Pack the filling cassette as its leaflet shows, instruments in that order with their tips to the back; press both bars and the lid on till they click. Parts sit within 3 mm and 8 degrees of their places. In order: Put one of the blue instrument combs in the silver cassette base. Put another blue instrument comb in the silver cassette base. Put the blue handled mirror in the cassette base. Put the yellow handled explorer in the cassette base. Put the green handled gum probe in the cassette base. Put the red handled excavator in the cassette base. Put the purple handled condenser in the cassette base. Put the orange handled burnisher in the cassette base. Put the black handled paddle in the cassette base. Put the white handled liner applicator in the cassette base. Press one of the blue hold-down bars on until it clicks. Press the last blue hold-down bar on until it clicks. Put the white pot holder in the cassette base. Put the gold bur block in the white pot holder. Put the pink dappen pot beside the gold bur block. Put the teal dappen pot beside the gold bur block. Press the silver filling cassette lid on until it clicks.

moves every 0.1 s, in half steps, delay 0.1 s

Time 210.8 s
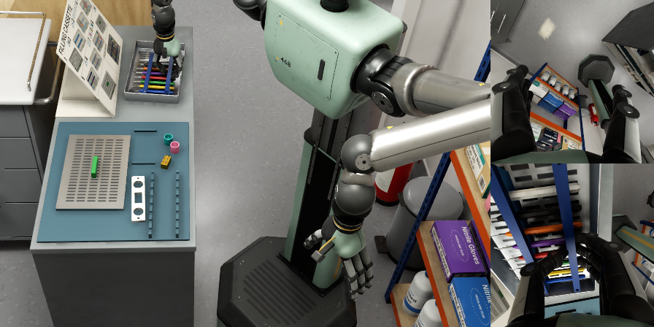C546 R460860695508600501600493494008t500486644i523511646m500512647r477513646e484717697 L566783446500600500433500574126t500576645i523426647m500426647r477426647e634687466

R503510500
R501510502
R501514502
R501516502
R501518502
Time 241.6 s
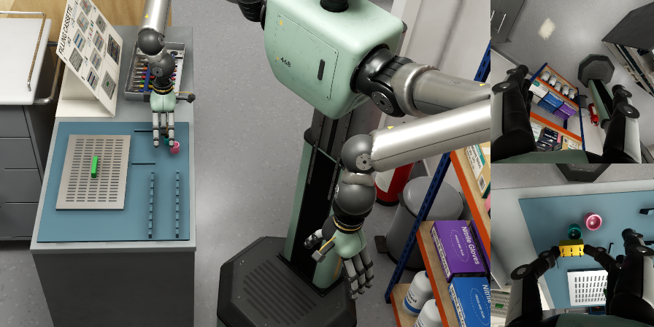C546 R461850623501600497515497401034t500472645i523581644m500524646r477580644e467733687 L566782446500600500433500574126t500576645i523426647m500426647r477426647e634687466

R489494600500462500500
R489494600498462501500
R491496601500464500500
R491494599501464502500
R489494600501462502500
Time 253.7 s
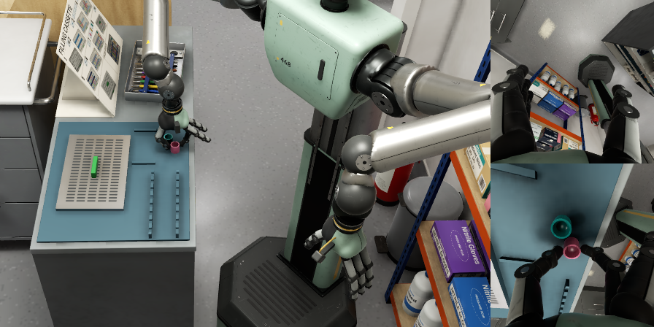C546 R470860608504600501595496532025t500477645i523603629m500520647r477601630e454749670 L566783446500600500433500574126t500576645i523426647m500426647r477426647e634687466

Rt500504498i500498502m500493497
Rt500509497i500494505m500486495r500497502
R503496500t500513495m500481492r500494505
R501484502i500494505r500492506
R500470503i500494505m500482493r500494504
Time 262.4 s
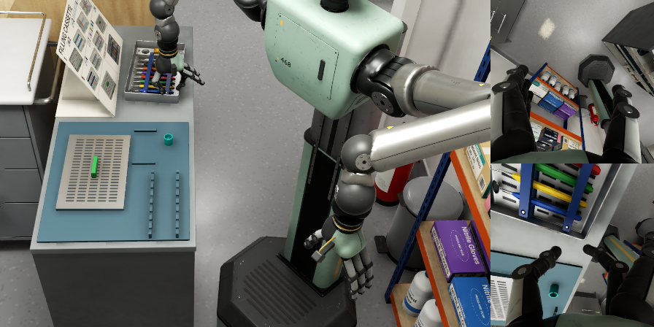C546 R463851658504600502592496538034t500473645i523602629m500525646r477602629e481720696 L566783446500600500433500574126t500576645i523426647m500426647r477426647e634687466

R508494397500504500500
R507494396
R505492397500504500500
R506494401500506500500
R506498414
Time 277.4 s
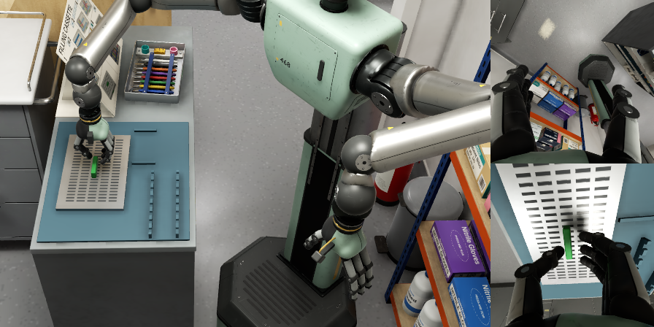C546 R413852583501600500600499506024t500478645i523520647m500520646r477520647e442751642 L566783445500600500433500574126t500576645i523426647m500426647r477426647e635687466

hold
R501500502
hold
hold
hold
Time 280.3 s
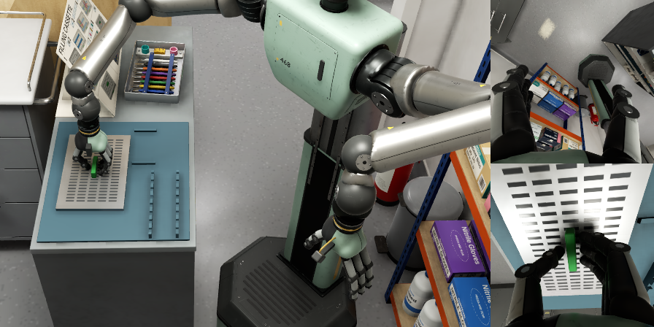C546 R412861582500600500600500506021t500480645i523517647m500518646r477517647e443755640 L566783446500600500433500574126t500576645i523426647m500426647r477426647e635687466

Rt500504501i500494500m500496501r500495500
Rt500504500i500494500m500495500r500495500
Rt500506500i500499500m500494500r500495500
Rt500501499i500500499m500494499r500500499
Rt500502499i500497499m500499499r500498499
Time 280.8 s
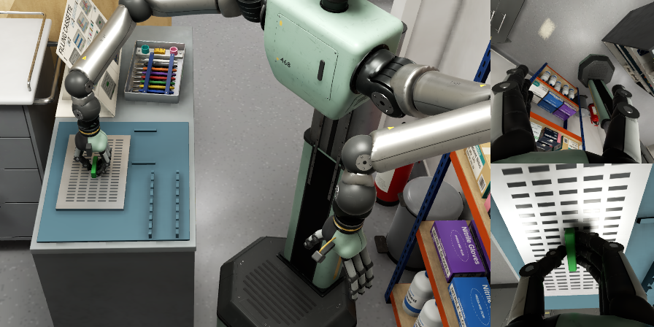C546 R412861582500600500600500506011t500484646i523513648m500513647r477512647e443755640 L566783446500600500433500574126t500576645i523426647m500426647r477426647e635687466

Rt500510496i500492498m500495498r500494498
Rt500519491i500488496m500491496r500489496
Rt500525487i500485494m500487494r500486494
R501496502
R503482500m500488495
R507466502r500487495
R519454507t500523488e496476514
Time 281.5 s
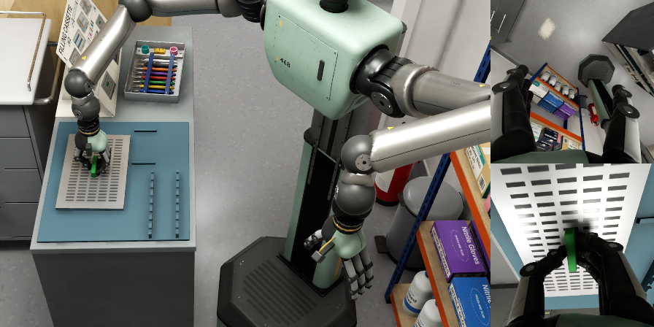C546 R412859582500600500600500506008t500485644i523511647m500511646r477511646e443754641 L566783446501600500433500574126t500576645i523426647m500426647r477426647e635687466

R537452516
R559462527500502500500
R581480534
R593492540500502497500
R597496542
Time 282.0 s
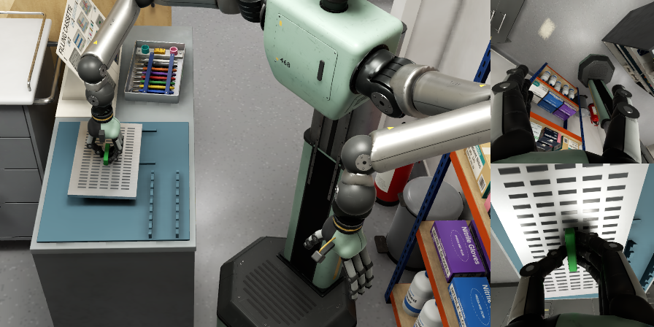C546 R427851588500600500600500505008t500485644i523511647m500511646r477511647e446749654 L566783446500600500433500574126t500576645i523426647m500426647r477426647e635687466

R597496544
R596496547
R591496557500502497500
R585496567
R572494580
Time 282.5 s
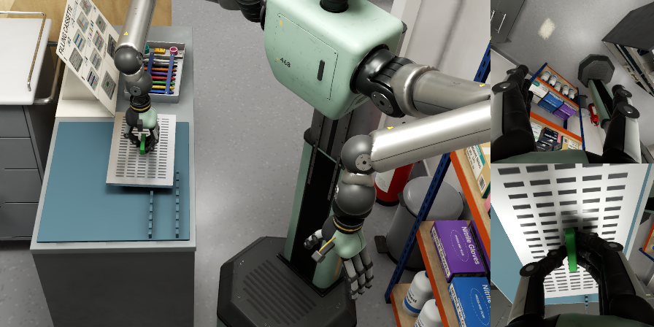C546 R452850601501600500600499504008t500485644i523511647m500511646r477511647e453745669 L566783446500600500433500574126t500576645i523426647m500426647r477426647e634687466

R556494589
R538494599500502497500
R522494604
R505494606
R494494609499502498500e569444557
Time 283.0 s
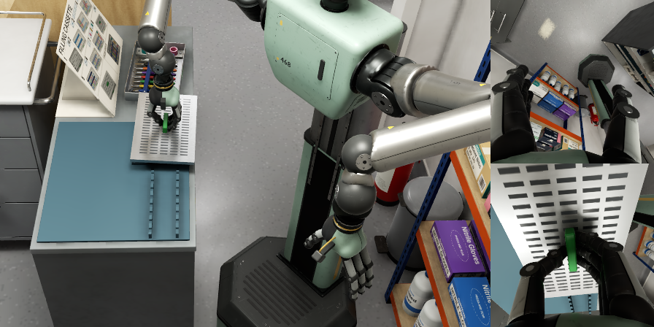C546 R463849627503600500600497502008t500486644i523511647m500511646r477511647e468731688 L566782446500600500433500574126t500576645i523426647m500426647r477426647e634687466

R485494604
R479494603500502500500
R477494607
R477494607
R479492603500502500500e540472516
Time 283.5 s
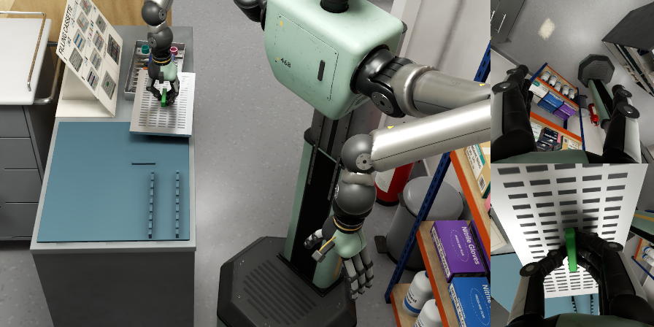C546 R458848655503600500600497501008t500486644i523511647m500511646r477511647e483718697 L566782446500600500433500574126t500576645i523426647m500426647r477426647e634688466

R479492603e536478515
R479494606500502500500e525482508
R480494605e521486506
R478492604500502500500
R479492600
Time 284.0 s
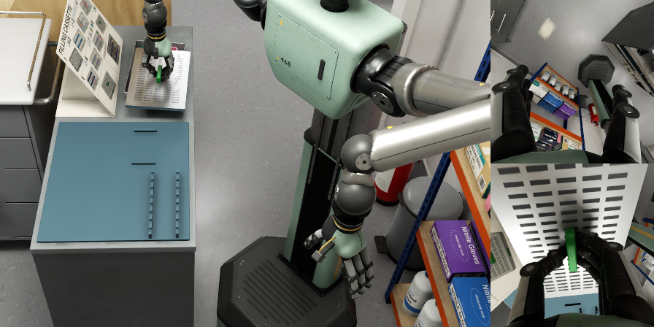C546 R452847683504600500600496499008t500486644i523511647m500511646r477511647e490713699 L566783446500600500433500574126t500576645i523426647m500426647r477426647e634687466

R483498589502502499500
R486502571
R492510543
R498514523
R501510507
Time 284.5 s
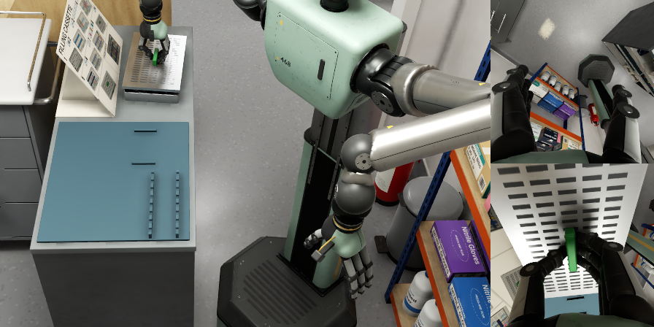C546 R448848702505600500600495498008t500486644i523511647m500511646r477511647e488714699 L566782446500600500433500574126t500576645i523426647m500426647r477426647e634687466

hold
hold
hold
Rt500522490r500486494
hold
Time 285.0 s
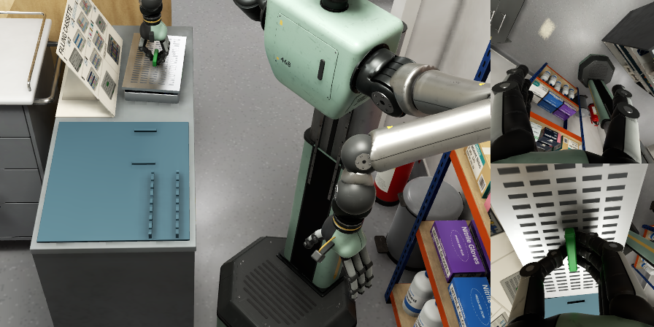C546 R448849703505600500600495498008t500486644i523511647m500511646r477511647e488715699 L566782446501600500433500574126t500576645i523426647m500426647r477426647e634687466

hold
R503498497
hold
hold
R503496500
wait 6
R504500502
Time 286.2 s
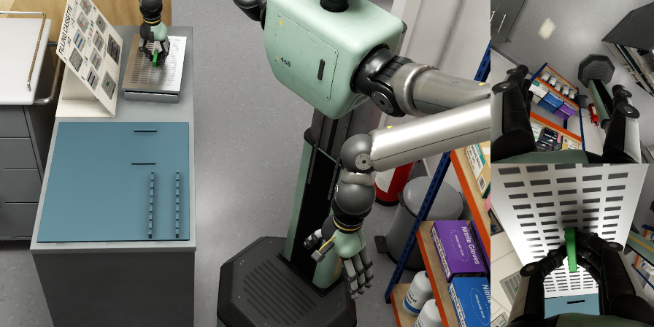C546 R448849702505600500600495498008t500485645i523511647m500511646r477511647e488715699 L566782446501600500433500574126t500576645i523426647m500426647r477426647e634687466

R504504502497500500500
R503508500
R503510500
R503512500
R503512500
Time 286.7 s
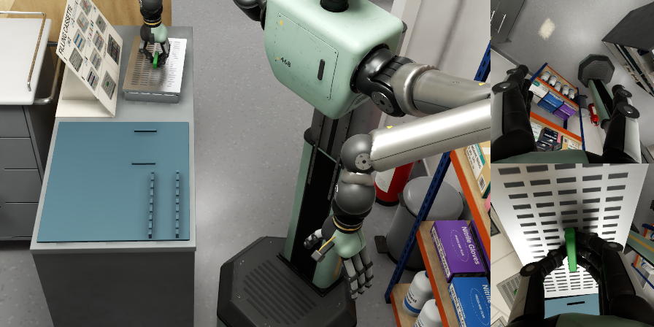C546 R448852703505600499600495498008t500485645i523511647m500511646r477511647e486717698 L566782446500600500433500574126t500576645i523426647m500426647r477426647e634687466

R502510499
R503508500
R503508500
R503508500
R503510500
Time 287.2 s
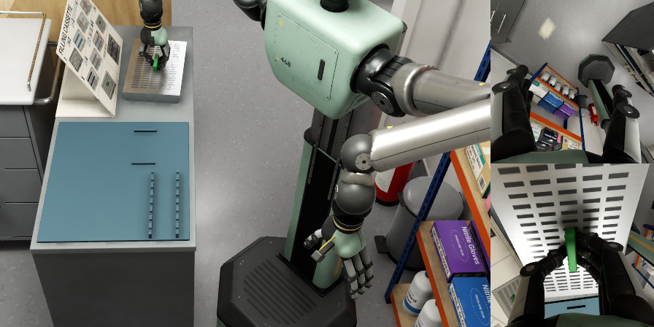C546 R448855703505600499600495498008t500486645i523511647m500511646r477511647e484718698 L566783446500600500433500574126t500576645i523426647m500426647r477426647e634687466

R502516499
R502518499
R503518500t500523488r500487494
R503520500
R503518500e498514501
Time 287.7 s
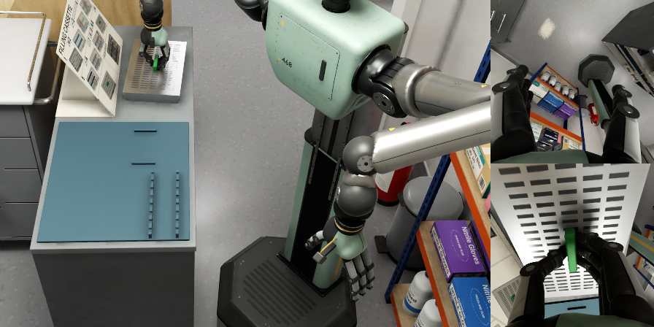C546 R448855703504600500600496498008t500486644i523511647m500511646r477511646e484719698 L567783445500600501433500574126t500576645i523426647m500426647r477426647e634687466

R503512500
R503506500499500498500
R503502500
R503496500
R503492500
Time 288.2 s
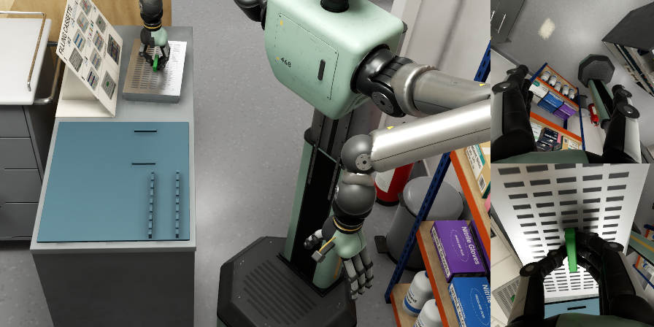C546 R448855703505600499600495498008t500486644i523511647m500511646r477511646e485719698 L566783446500600500433500574126t500576645i523426647m500426647r477426647e634687466

R503492500
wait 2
Rt500512495i500493497m500494497r500493497
Rt500501500i500499500m500499500r500499500
Rt500499500i500501500m500501500r500501500
hold
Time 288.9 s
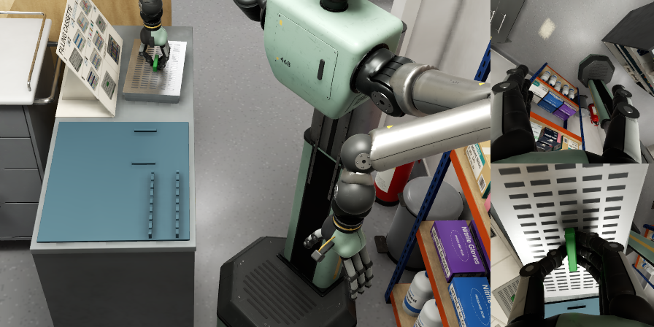C546 R448855703505600499600495498011t500484645i523513648m500513647r477513647e485718698 L566782446501600500433500574126t500576645i523426647m500426647r477426647e634687466

Rt500500499i500501499m500501499r500501499
Rt500500499
Rt500496500i500505500m500505500r500505500
Rt500490500i500510500m500509500r500509500
Rt500487500i500512500m500512500r500512500
Rt500487500i500512500m500512500r500512500
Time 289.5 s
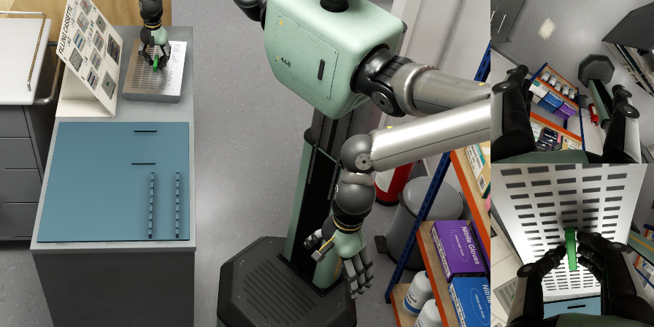C546 R448854703505600499600495498023t500478645i523519647m500519646r477519646e486718698 L566782446500600500433500574126t500576645i523426647m500426647r477426647e634687466

Ri500509500m500510500r500510500
Rt500496500
Rm500503500r500503500
hold
R503492500
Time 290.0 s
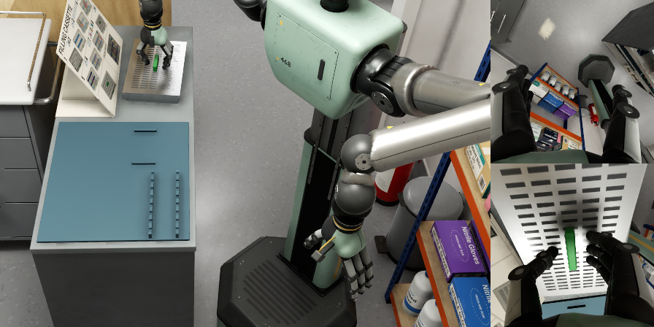C546 R448854703505600499600495498045t500468645i523530647m500530646r477530646e486718698 L566782446500600500433500574126t500576645i523426647m500426647r477426647e634687466

R503480500
R504462499
R504448499
R509438495
R518434487
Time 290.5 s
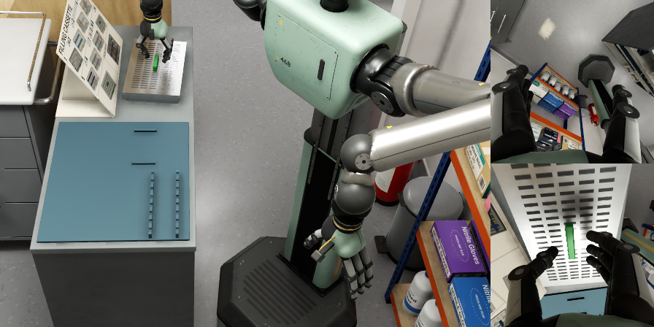C546 R448844702505600499600495498045t500468645i523530647m500530646r477530646e491711699 L566782446501600500433500574126t500576645i523426647m500426647r477426647e634687466

R529434479
R541436468e554458505
R545444463
R543450464
R535462473
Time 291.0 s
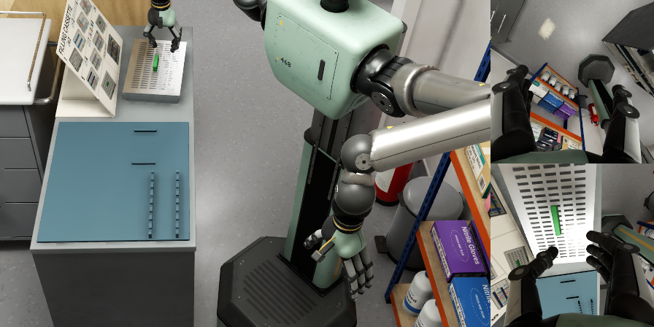C546 R458828694504600500600496498045t500468645i523530647m500530646r477530646e504700700 L566782446500600500433500574126t500576645i523426647m500426647r477426647e634687466

R524474482
R515486490
hold
hold
hold
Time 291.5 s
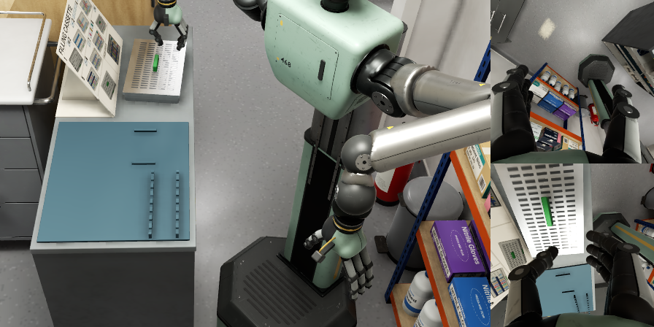C546 R461824691505600499600495498045t500468645i523530647m500530646r477530646e508697699 L566783446501600500433500574126t500576645i523426647m500426647r477426647e634687466

hold
hold
hold
R504498502
hold
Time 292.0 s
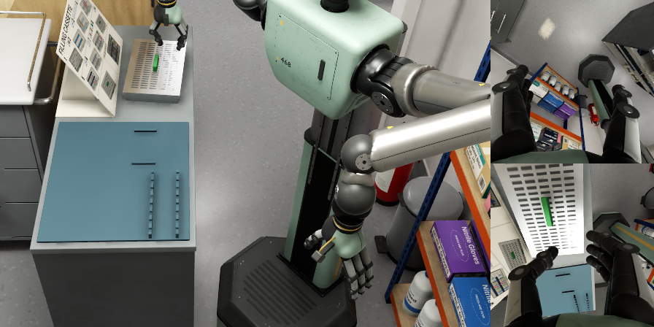C546 R461824691505600499600495498045t500468645i523530647m500530646r477530646e508697699 L566783446500600500433500574126t500576645i523426647m500426647r477426647e634687466

hold
hold
hold
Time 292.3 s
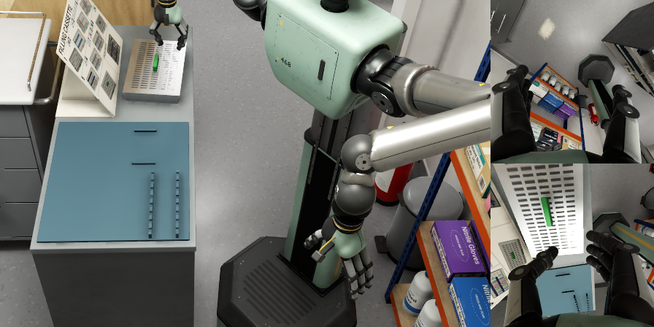C546 R461824691505600499600495498045t500468645i523530647m500530646r477530646e508696699 L566783446500600500433500574126t500576645i523426647m500426647r477426647e634687466

hold
hold
hold
R501500502
done
